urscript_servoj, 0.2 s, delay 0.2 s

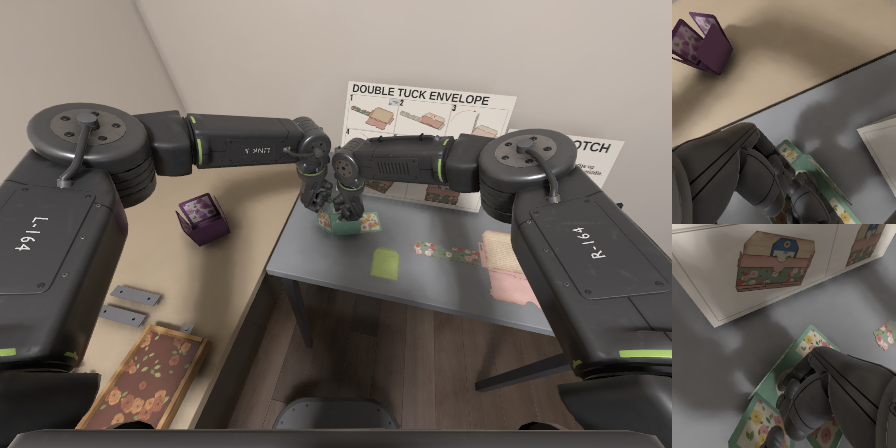R joints 92 10 -116 67 100 -66 139, 585 -2 24, -1 61 -79, 11 -79 -61, 0, tips 18 37 68, 12 55 108, 5 36 62, -8 33 56, -19 32 50. L joints 99 17 -113 77 -81 67 -26, 585 20 78, 14 -63 -77, 2 -77 63, 0, tips 18 -37 68, 15 -38 104, 5 -36 62, -8 -34 56, -19 -33 50. Torso joints 667. Base. Head 0 50. Camera 131 1 533, 64 0 -77, 0 -100 0
servoj([1.6119, 0.1744, -2.0164, 1.1655, 1.7474, -1.1434, 2.4334]) # right
rq_move(255) # right
set_thumb([0.018, 0.037, 0.068]) # right
set_index([0.012, 0.055, 0.108]) # right
set_middle([0.005, 0.036, 0.062]) # right
set_ring([-0.008, 0.033, 0.056]) # right
set_little([-0.019, 0.032, 0.050]) # right
servoj([1.7208, 0.2880, -1.9787, 1.3497, -1.4154, 1.1666, -0.4495]) # left
rq_move(255) # left
set_thumb([0.018, -0.037, 0.068]) # left
set_index([0.015, -0.038, 0.104]) # left
set_middle([0.005, -0.036, 0.062]) # left
set_ring([-0.008, -0.034, 0.056]) # left
set_little([-0.019, -0.033, 0.050]) # left
set_torso([0.667])
set_base([0.000, 0.000, 0.0000])
set_head([0.0017, 0.8744])

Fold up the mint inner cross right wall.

servoj([1.6501, 0.3953, -1.9973, 1.2625, 1.7641, -1.1662, 2.2879]) # right
set_thumb([0.018, 0.037, 0.067]) # right
set_index([0.013, 0.045, 0.106]) # right
set_ring([-0.009, 0.033, 0.056]) # right
set_little([-0.018, 0.033, 0.051]) # right
servoj([1.7213, 0.3020, -1.9817, 1.3469, -1.4013, 1.1917, -0.4724]) # left
set_thumb([0.018, -0.037, 0.067]) # left
set_index([0.014, -0.039, 0.104]) # left
set_middle([0.005, -0.036, 0.063]) # left
set_little([-0.019, -0.032, 0.050]) # left
set_torso([0.668])
set_base([0.000, 0.000, -0.0003])
